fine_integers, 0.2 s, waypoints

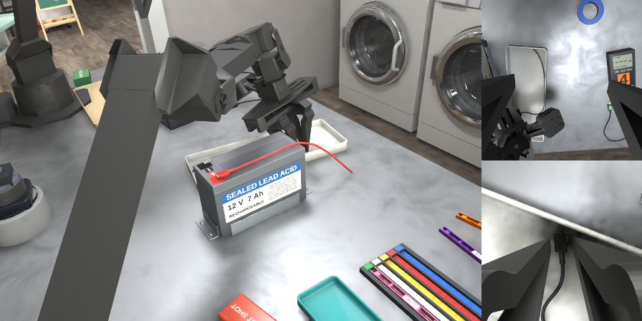R 475 -75 20, 20 -20 -96, -93 -34 -12, 16. L 281 57 279, -6 -2 -100, 6 100 -3, 66. Camera 171 -625 416, 28 79 -55, 91 -40 -11
47522,-7468,1981,24934,-17708,4356,1578,28150,5750,27920,-940,-30791,375,6600

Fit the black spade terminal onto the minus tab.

47533,-7448,1742,24947,-17691,4351,1579,28156,5748,27935,-942,-30783,363,6600
